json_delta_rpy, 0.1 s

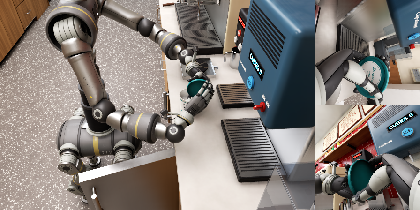R 553 -352 1094, 30 95 -2, 62 -18 76, 81, tips 14 -11 103, 17 94 102, 3 94 103, -11 89 102, -24 86 87. L 563 -343 1098, -31 -95 8, -81 31 49, 81, tips 13 13 102, 17 -92 103, 4 -92 104, -10 -92 101, -23 -89 85. Camera 392 -1170 1739, 0 75 -66, 100 -3 -4

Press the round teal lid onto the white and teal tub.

{"right": {"grip": 0.95}, "left": {"position": {"x": -0.8, "y": 0.0, "z": 0.5}, "thumb": {"thumb_x": 0.0, "thumb_y": 2.4, "thumb_z": -0.7}, "index": {"index_x": 0.1, "index_y": -1.8, "index_z": -1.3}, "middle": {"middle_x": 0.0, "middle_y": -1.1, "middle_z": -0.7}, "ring": {"ring_x": 0.0, "ring_y": -1.2, "ring_z": -1.2}}}
